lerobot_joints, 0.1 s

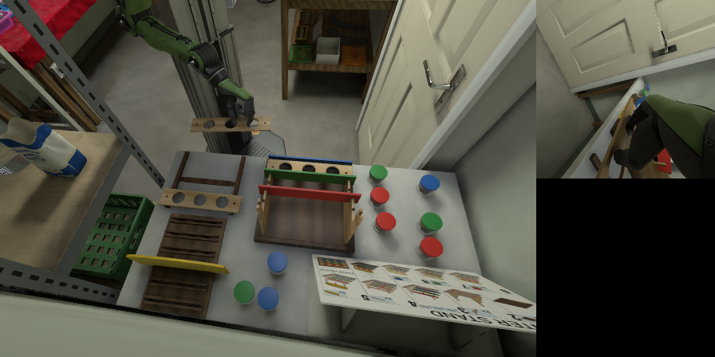R joints -39 8 127 -39 -44, 303 -213 115, 35 -47 -81, 78 62 -2, 15, tips 16 25 124, 16 65 125, 6 44 65, -10 38 58. Torso joints 861. Base. Camera 779 -591 741, -37 36 -85, 76 64 -6
{"j1.pos": -39.4, "j2.pos": 7.6, "j3.pos": 127.3, "j4.pos": -39.2, "j5.pos": -43.6, "grip.pos": 15, "thumb_x.pos": 15.5, "thumb_y.pos": 24.9, "thumb_z.pos": 124.1, "index_x.pos": 15.9, "index_y.pos": 65.4, "index_z.pos": 124.9, "middle_x.pos": 6.5, "middle_y.pos": 43.5, "middle_z.pos": 65.2, "ring_x.pos": -10.0, "ring_y.pos": 38.0, "ring_z.pos": 58.3, "t1.pos": 861.3, "forward.pos": 0.0, "left.pos": 0.0, "turn_left.pos": 0.0}

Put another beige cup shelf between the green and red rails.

{"j1.pos": -32.6, "j2.pos": 7.6, "j3.pos": 124.9, "j4.pos": -42.7, "j5.pos": -43.4, "grip.pos": 0, "thumb_x.pos": 16.5, "thumb_y.pos": 37.0, "thumb_z.pos": 121.3, "index_x.pos": 17.3, "index_y.pos": 53.9, "index_z.pos": 121.5, "middle_x.pos": 6.5, "middle_y.pos": 43.6, "middle_z.pos": 65.1, "ring_x.pos": -10.0, "ring_y.pos": 37.9, "ring_z.pos": 58.3, "t1.pos": 861.3, "forward.pos": 0.0, "left.pos": 0.0, "turn_left.pos": 0.0}
